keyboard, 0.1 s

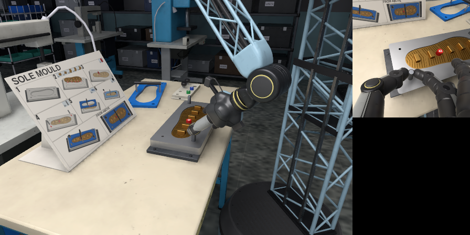R 61 368 728, -57 67 48, 63 -2 78, 8, tips 0 -17 175, 30 95 176, 0 14 177, -30 94 177. Camera 454, 0 42 91, 100 0 0

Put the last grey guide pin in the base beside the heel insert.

> f4 x8
